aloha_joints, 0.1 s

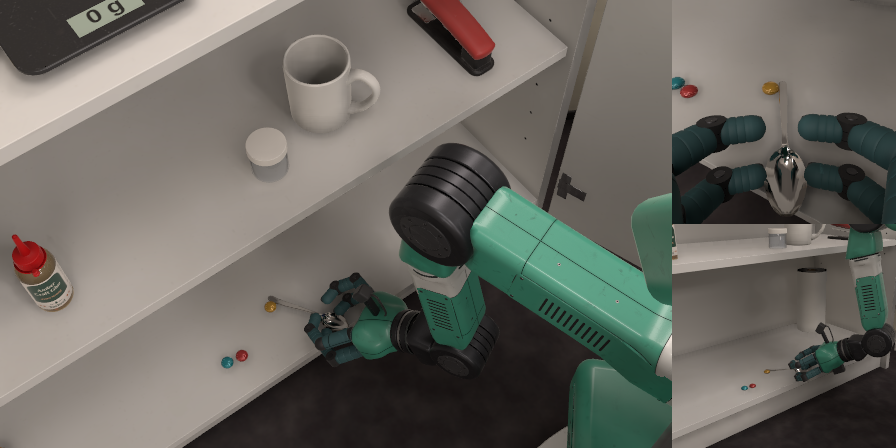R joints -64 75 120 -7 -77 88, 279 519 126, 27 84 -47, 95 -31 0, 19, tips 18 -18 129, 18 16 129, -18 21 130, -18 -20 130. Torso joints 191. Camera -289 336 1359, 50 13 -85, 17 -98 -5
[-1.115, 1.309, 2.096, -0.131, -1.340, 1.532, 0.15, 0.018, -0.018, 0.129, 0.018, 0.016, 0.129, -0.018, 0.021, 0.130, -0.018, -0.020, 0.130, 0.191]

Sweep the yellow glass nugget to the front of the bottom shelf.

[-1.217, 1.310, 2.103, -0.040, -1.351, 1.559, 0.15, 0.018, -0.019, 0.129, 0.018, 0.016, 0.129, -0.018, 0.018, 0.128, -0.018, -0.016, 0.128, 0.191]
